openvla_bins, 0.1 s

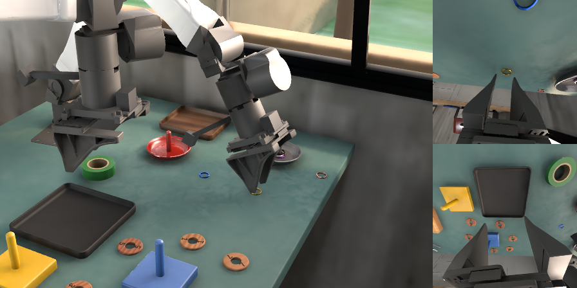R -209 15 879, 0 91 42, 25 -41 88, 75. L 70 68 1015, 40 90 18, 55 -39 73, 33. Camera 563, 2 -88 -48

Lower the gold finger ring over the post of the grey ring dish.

128 128 128 128 128 128 255 128 130 130 128 128 128 113
